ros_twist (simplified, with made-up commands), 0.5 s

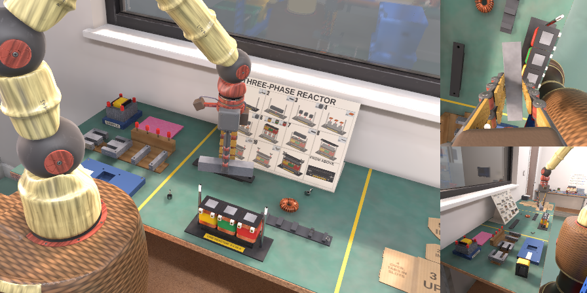R 400 -223 211, 1 0 -100, -94 -35 -1, 29. Base. Camera -445 -601 878, 75 35 -56, 46 -89 6

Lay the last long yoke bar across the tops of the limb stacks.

twist: {linear: {x: -0.098, y: -0.095, z: -0.093}, angular: {x: -0.01, y: -0.01, z: -0.53}}
gripper: {position: 0.000}
cmd_vel: {linear: {x: 0.000, y: 0.000}, angular: {z: 0.000}}
